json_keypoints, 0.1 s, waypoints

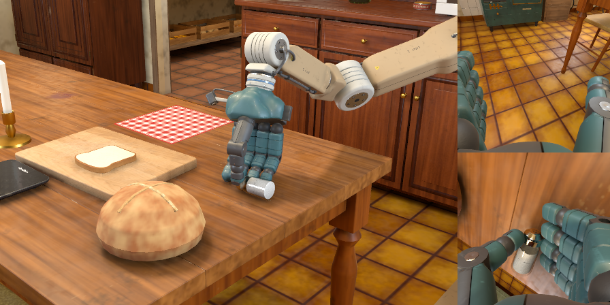R 738 -458 795, 41 11 -90, -86 -29 -43, 24, tips 0 -28 180, 43 22 183, 14 22 183, -14 22 183, -43 22 183. L 618 257 660, 86 -41 -29, -41 -91 7, 156, tips 0 97 180, 43 -93 183, 14 -93 183, -14 -93 183, -43 -93 183. Camera 1568 255 1280, -69 -62 -37, -67 74 0
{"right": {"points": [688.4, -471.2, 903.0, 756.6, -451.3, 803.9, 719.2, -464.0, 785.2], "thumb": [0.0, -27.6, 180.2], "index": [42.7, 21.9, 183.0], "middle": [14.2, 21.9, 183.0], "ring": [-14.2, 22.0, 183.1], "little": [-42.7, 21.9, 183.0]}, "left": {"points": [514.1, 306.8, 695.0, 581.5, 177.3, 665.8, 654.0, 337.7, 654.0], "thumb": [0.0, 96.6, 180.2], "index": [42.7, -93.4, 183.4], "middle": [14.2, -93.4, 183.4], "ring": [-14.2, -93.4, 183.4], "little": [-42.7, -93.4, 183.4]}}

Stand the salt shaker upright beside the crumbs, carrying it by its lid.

{"right": {"points": [645.1, -504.4, 903.3, 698.4, -468.7, 800.8, 676.3, -484.1, 788.3], "thumb": [0.0, -22.5, 178.3], "index": [42.7, 20.1, 182.6], "middle": [14.2, 20.1, 182.6], "ring": [-14.2, 20.1, 182.6], "little": [-42.7, 20.1, 182.6]}, "left": {"points": [514.6, 306.6, 695.3, 582.2, 177.1, 666.1, 654.3, 337.6, 654.3]}}
